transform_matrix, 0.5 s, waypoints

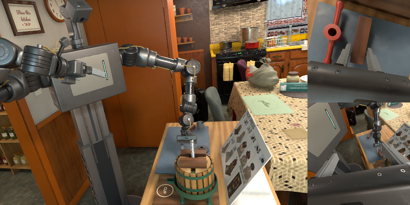R 368 -80 1398, -42 78 -46, 86 50 7, 110. L 389 344 817, 35 -38 -86, -74 -67 0, 39. Base. Camera 1137 -316 1546, -78 51 -35, 58 80 -14
right matrix: -0.282 0.862 -0.421 0.368 0.366 0.502 0.784 -0.080 0.887 0.067 -0.457 1.398; gripper: 0.110
left matrix: 0.576 -0.740 0.347 0.389 -0.633 -0.673 -0.383 0.344 0.517 0.001 -0.856 0.817; gripper: 0.039
base: 0.000 0.000 0.000

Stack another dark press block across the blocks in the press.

left matrix: 0.579 -0.738 0.347 0.388 -0.631 -0.675 -0.382 0.346 0.516 0.002 -0.857 0.832; gripper: 0.000
base: 0.000 0.000 -0.001
